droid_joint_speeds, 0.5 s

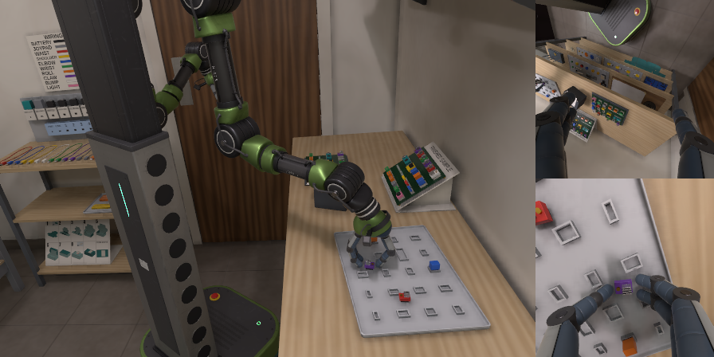R joints 89 -3 88 16 -51 153, 112 -636 29, -2 4 -100, -38 92 5, 30, tips 0 -24 145, 12 23 146, -12 23 146. L joints 6 -3 130 0 -101 -132, 441 189 270, 0 -48 -88, 68 64 -35, 126, tips 0 75 145, 12 -74 147, -12 -74 147. Torso joints 754. Base. Camera -616 -990 679, 66 61 -44, 64 -76 -10

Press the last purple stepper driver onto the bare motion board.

[0.00, 0.01, -0.02, 0.00, 0.00, 0.00, 0.82, 0.000, 0.009, 0.000, 0.000, -0.007, 0.000, 0.000, -0.008, 0.000, 0.00, 0.00, 0.00, 0.00, 0.00, 0.00, 0.00, 0.000, 0.000, 0.000, 0.000, 0.000, 0.000, 0.000, 0.000, 0.000, 0.000, 0.000, 0.000, 0.000]
